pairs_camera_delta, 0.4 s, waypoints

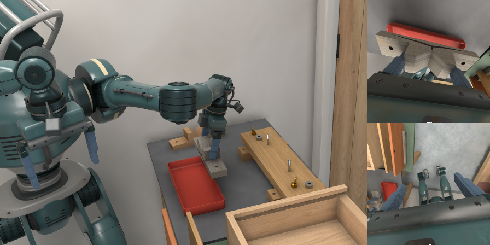R -228 89 853, 11 88 47, -82 35 -46, 110. L 77 78 1393, -14 90 42, 22 44 -87, 90. Base. Camera 882, -11 -88 -47

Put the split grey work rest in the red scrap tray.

R: position x=+0 y=+0 z=+0 | L: position x=-29 y=+50 z=+22 rotation rx=+0.0 ry=-0.2 rz=+0.2 grip=-10 | base forward=+0 left=+0 turn_left=+0.0
